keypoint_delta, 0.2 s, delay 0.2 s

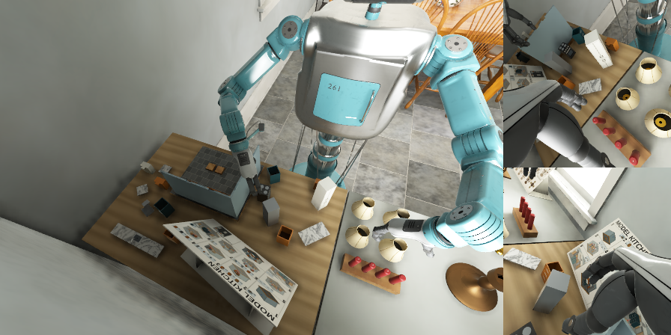R -26 682 407, 18 98 -2, 12 -4 -99, 69, tips 15 5 125, 24 88 126, 6 89 126. L 373 644 173, 29 94 -20, 77 -35 -53, 96, tips 15 12 123, 21 -106 124, 4 -106 125. Base. Camera 917, -5 82 56, 100 6 0

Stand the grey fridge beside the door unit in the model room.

R537549430488492522537499535t500500500i500500500m500500500 L501500500499500500499500500 B500500500
